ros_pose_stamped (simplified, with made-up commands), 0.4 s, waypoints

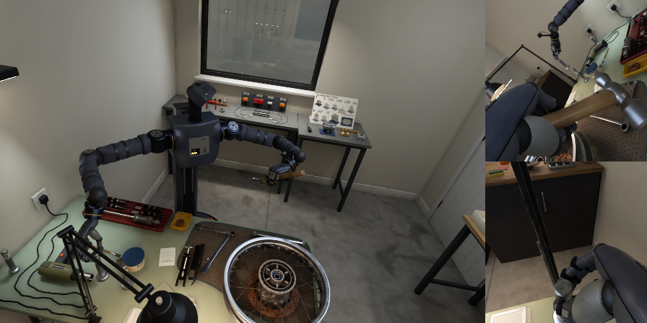R 599 -597 275, 56 25 -79, 36 -93 -5, 14, tips 14 32 124, 22 60 125, 6 62 125, -10 43 56, -22 42 51. L 501 249 292, 17 -43 -88, 9 90 -42, 0, tips 14 -52 120, 21 -53 124, 4 -43 121, -13 -47 121, -27 -46 108. Base. Camera 1377 -528 1157, -70 47 -54, 49 86 11
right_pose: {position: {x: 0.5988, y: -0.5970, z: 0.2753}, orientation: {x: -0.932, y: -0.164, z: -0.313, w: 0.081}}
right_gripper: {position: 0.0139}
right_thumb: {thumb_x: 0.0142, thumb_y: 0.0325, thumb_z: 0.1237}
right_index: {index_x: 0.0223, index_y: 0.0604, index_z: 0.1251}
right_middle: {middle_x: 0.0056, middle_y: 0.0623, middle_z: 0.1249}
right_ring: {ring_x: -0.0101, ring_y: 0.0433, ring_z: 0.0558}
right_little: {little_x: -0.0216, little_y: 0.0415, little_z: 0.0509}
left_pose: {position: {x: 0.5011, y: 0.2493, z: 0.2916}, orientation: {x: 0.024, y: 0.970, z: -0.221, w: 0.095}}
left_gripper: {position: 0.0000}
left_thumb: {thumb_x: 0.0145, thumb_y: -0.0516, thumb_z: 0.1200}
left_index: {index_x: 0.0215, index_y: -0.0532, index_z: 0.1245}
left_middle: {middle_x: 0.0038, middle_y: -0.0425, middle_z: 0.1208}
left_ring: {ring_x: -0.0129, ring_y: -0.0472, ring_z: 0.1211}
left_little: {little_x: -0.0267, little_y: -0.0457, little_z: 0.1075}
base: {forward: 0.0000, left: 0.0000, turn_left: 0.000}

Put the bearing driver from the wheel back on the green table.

right_pose: {position: {x: 0.6067, y: -0.6016, z: 0.1806}, orientation: {x: -0.932, y: -0.163, z: -0.315, w: 0.079}}
right_gripper: {position: 0.0001}
right_thumb: {thumb_x: 0.0170, thumb_y: 0.0613, thumb_z: 0.1108}
right_index: {index_x: 0.0204, index_y: 0.0443, index_z: 0.1188}
right_middle: {middle_x: 0.0060, middle_y: 0.0491, middle_z: 0.1198}
right_ring: {ring_x: -0.0102, ring_y: 0.0435, ring_z: 0.0556}
right_little: {little_x: -0.0209, little_y: 0.0407, little_z: 0.0516}
left_pose: {position: {x: 0.4998, y: 0.2499, z: 0.2932}, orientation: {x: 0.024, y: 0.971, z: -0.221, w: 0.092}}
left_thumb: {thumb_x: 0.0234, thumb_y: -0.0793, thumb_z: 0.1027}
left_index: {index_x: 0.0189, index_y: -0.0219, index_z: 0.1052}
left_middle: {middle_x: 0.0054, middle_y: -0.0390, middle_z: 0.1177}
left_ring: {ring_x: -0.0128, ring_y: -0.0472, ring_z: 0.1212}
left_little: {little_x: -0.0274, little_y: -0.0446, little_z: 0.1072}
base: {forward: 0.0001, left: 0.0000, turn_left: -0.001}
